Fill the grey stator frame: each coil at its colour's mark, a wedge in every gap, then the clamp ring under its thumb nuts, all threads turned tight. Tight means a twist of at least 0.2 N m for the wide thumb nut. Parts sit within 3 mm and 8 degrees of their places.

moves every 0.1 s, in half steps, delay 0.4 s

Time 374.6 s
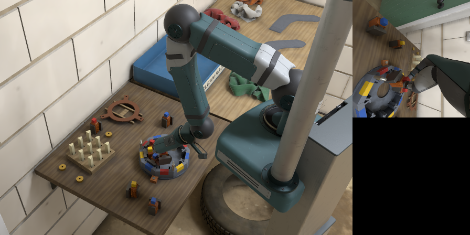C543 R502768495495585553403509476002t517534624i516558625m507545563e511633486

R501506502
R502510501
R501508498500500500500
hold
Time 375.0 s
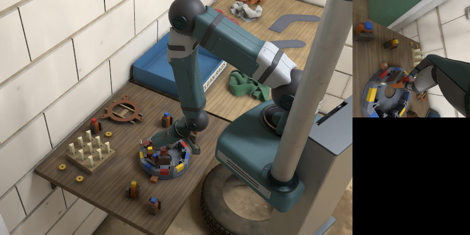C543 R502768496505592539401508494002t516534624i516558625m507545563e514628488

R500496500
hold
hold
hold
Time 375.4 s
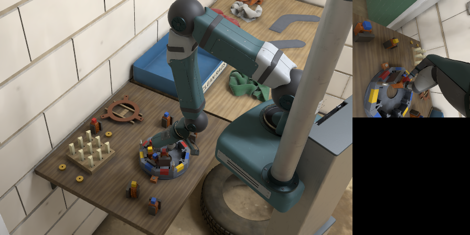C543 R502770496506593537400508496002t516534624i516558625m507545563e513630488

hold
hold
R502500501
R502502501
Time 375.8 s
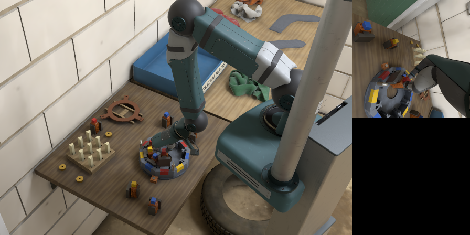C543 R502770496506593537400508496002t516534624i516558625m507545563e513630488

R502502499
hold
R501500498
R501502496
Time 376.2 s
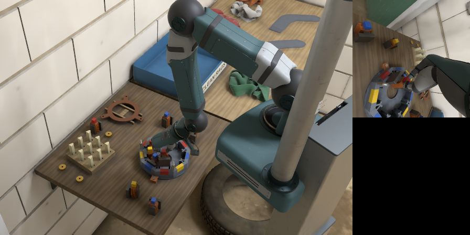C543 R502770496506593537400508496002t516534624i516558625m507545563e513630489

R499502496
R497502495500498500500
R497502495
R499502498
